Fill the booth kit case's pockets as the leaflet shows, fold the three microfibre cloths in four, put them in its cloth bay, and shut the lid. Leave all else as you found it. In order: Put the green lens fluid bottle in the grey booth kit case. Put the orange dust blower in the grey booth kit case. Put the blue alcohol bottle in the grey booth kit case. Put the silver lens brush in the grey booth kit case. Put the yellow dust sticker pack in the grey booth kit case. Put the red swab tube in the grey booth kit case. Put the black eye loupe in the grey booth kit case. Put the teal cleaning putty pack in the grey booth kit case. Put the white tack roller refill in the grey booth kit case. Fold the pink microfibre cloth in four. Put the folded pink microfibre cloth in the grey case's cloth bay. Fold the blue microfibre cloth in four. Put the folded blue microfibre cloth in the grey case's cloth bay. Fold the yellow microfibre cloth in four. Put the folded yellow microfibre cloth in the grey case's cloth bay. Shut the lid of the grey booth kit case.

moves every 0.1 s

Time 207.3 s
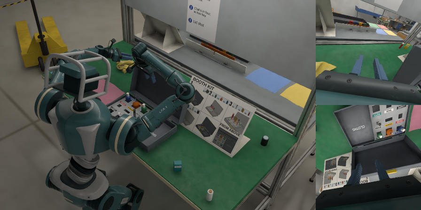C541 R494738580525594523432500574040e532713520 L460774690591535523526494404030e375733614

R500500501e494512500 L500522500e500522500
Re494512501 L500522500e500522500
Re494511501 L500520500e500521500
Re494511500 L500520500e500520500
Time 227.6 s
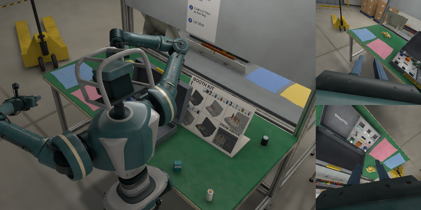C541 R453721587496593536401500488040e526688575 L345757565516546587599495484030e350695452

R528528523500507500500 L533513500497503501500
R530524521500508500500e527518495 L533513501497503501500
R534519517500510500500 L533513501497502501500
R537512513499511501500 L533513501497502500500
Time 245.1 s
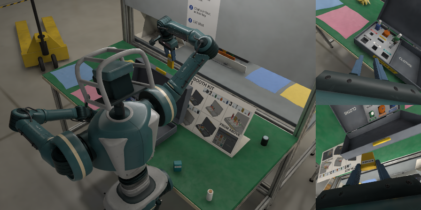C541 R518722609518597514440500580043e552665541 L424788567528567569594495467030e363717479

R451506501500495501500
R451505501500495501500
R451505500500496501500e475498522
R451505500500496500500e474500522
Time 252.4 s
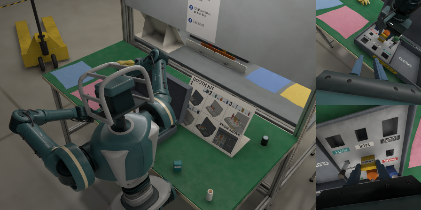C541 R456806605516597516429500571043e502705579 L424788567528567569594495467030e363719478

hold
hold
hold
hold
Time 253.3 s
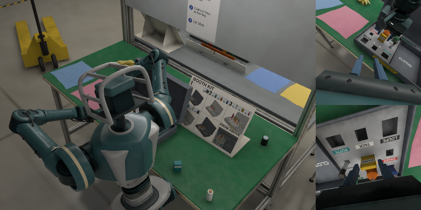C541 R456806605516597516429500571055e502705578 L424788567528567569594494467030e363719478

R500486500
R500480500
R501474501
R502469500
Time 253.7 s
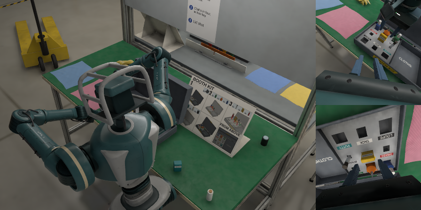C541 R456797605516597516429500571055e505701577 L424788567528567569594494467030e363719478

R503465500
R504462501
R505459501
R506458501
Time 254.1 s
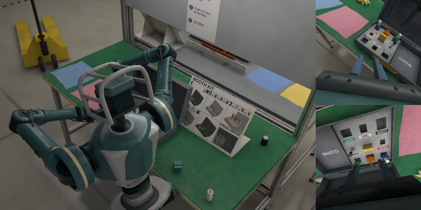C541 R458780605516597516429500571055e511694573 L424788567528567569594494467030e363719478

R506457501
R507458501e516490491
R510458502
R514459502500501500497
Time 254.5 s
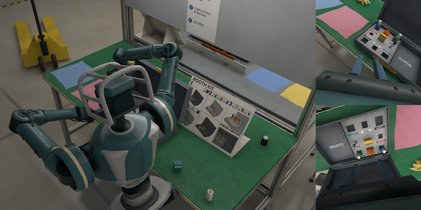C541 R462762606516598516429500571054e518689569 L424788567528567569594494467030e363719478

R521460503500503500500
R528462503500504500496
R535464503499505500500
R539465504499506500497
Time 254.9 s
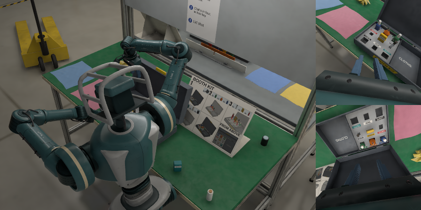C541 R474747607516598514434500575045e529687564 L424788567528567569594494467030e363719478

R540468504499506500500
R541473503500506500500
R543481502500506499500
R544488502500507499500
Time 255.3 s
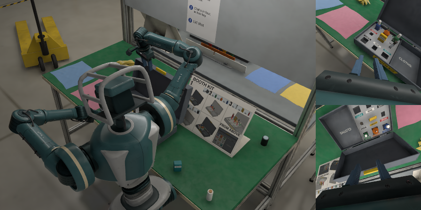C541 R491736608516598512441500581045e542690559 L424788567528567569594494467030e363719478

R544494502500507499500e527514489
R545499501500507500500e525507483
R546501501500507500500e522501479
R546500501500507499500e519496477
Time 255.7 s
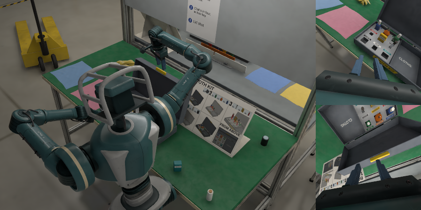C541 R510736609516598510449499586045e553693553 L424788567528567569594494467030e363719478

R546500501500507499500e518500480
R545500501500507499500e515498479
R546500501500507500500e512496479
R546499501500507500500e511497480
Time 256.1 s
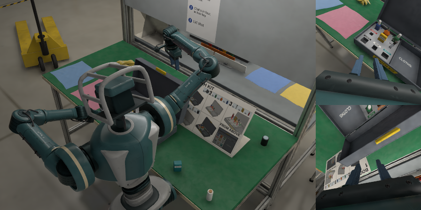C541 R529736609517598508458500591045e560693544 L424788567528567569594494467030e363719478

R546500501500507500500
R547501501500508499500
R548502502500508499500
R548502502500508500500
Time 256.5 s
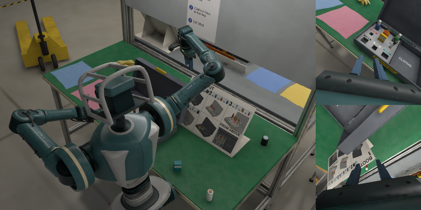C541 R549736610517598506468500595045e565694538 L424788567528567569594494467030e363719478

R548504502500508500500
R549504503500509500500
R549504503500509500500
R549505503500508500500
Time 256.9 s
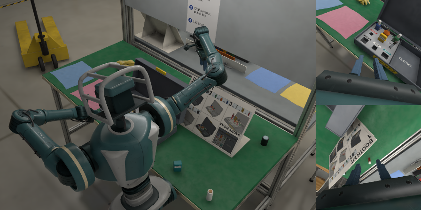C541 R569738611517598504480500598045e567696535 L424788567528567569594494467030e363719478

R549505503500508500500
R549505503500509499500
R546507502500508499500
R541511503500507500500
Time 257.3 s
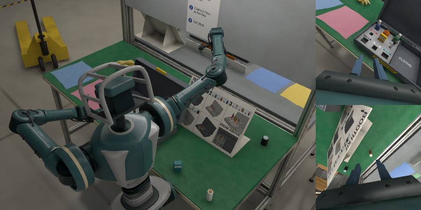C541 R589741612517599502492500600045e568699538 L424788567528567569594494467030e363719478

R534517504500505500500
R528523504
R523528505500501499500
R519530505
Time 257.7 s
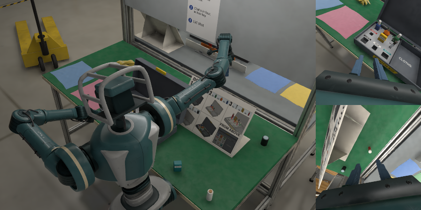C541 R600751614517599501495500600045e568705542 L424788567528567569594494467030e363719478

R515528505
R513524504
R509517502
R506511501
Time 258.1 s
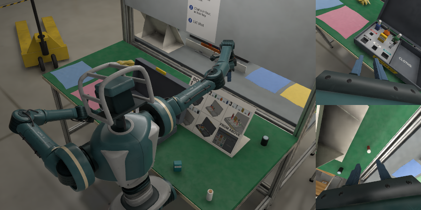C541 R605760615517599501495500600045e568710545 L424788567528567569594494467030e363719478

hold
hold
hold
R501503500
R502507500
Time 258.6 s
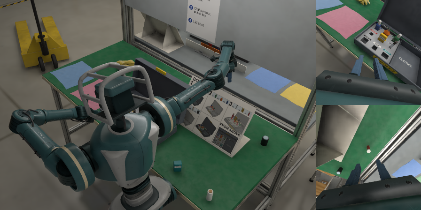C541 R606761615517598501495500600045e568711545 L424788567528567569594494467030e363719478

R504513500500499499500
R506518500500498499500
R508524500500497498500
R509527500500497498500
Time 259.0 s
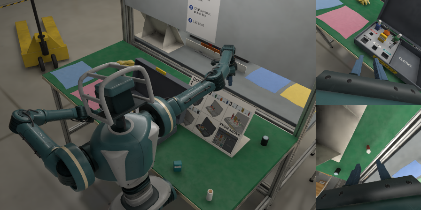C541 R607767615518598501493500600045e569713545 L424788567528567569594494467030e363719478

R509528500500497498500
R509527500501497498500
R508527500501497498500
R507526500500498499497
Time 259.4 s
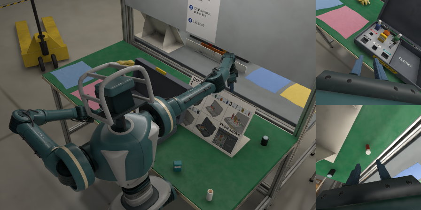C541 R612780615522598503488500599045e570716545 L424788567528567569594494467030e363719478

R506525500500499499500
R505523501500499499500
R504522501
R503521501500500500496
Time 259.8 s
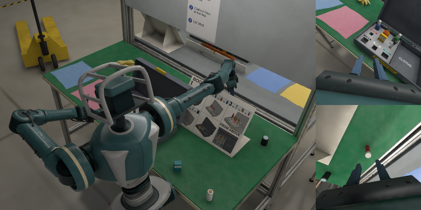C541 R614790615522597503487500599042e569721548 L424788567528567569594494467030e363719478

R502519501
R502517501
R502512501
R501507500
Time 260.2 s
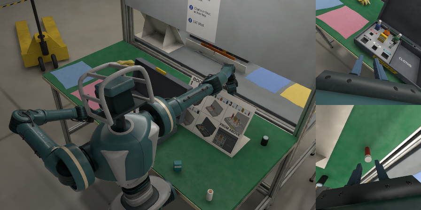C541 R614797616522597503487500599038e568724550 L424788567528567569594494467030e363719478

hold
R500501500
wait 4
R500501500
R500503500
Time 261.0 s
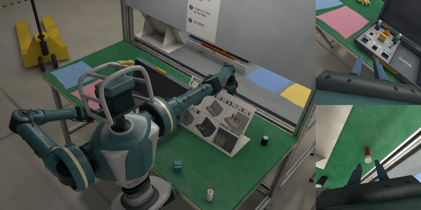C541 R615798616522597503487500599038e568724551 L424788567528567569594494467030e363719478

R500507500
R500510500500500500497
R501512500
R501513500
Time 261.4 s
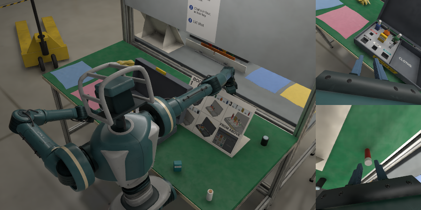C541 R615802616522597503487500599035e567726552 L424788567528567569594494467030e363719478

R501513500
R500511500
R501507500
R500505500
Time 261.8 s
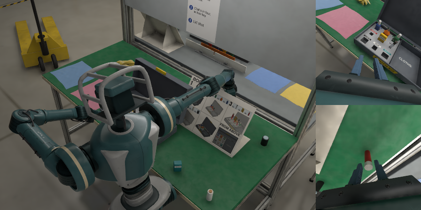C541 R615806616522597503487500599035e566728554 L424788567528567569594494467030e363719478

hold
hold
hold
R500500500500500500497
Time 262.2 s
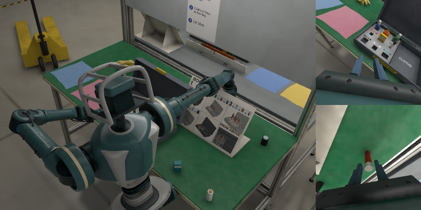C541 R615807616522597503487500599035e566728554 L424788567528567569594495467030e363719478

hold
R500500500500500500497
hold
R500500500500500500497
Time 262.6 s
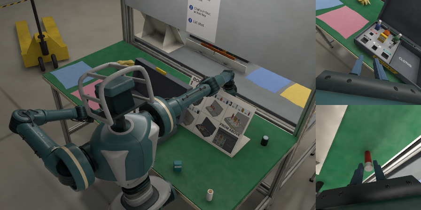C541 R615807616522597503487500599029e566728554 L424788567528567569594494467030e363719478

hold
R501500500500500500497
hold
R500500500500500500497
hold
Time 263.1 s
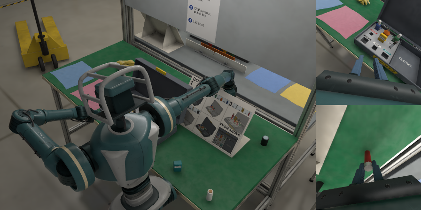C541 R615807616522597503487500599022e566728554 L424788567528567569594494467030e363719478

R500500500500500500497
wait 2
R500497500
R500494500
R500489500
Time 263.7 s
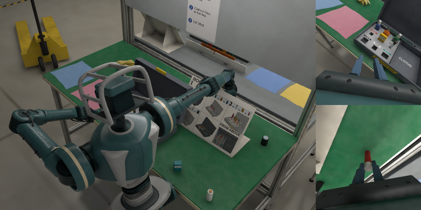C541 R615806616522597503487500599022e566728554 L424788567528567569594494467030e363719478

R500484500
R500478500
R499475499500501500500
R499472498500503500500e506491490
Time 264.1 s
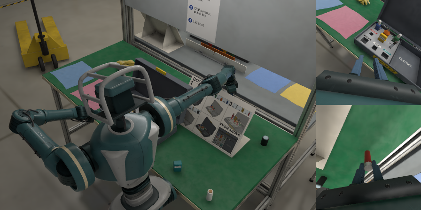C541 R615799616522597503487500599022e568724551 L424788567528567569594495467030e363719478

R498470498500504500500
R498468498500505500500
R498467497500505500500
R497465497500505500500
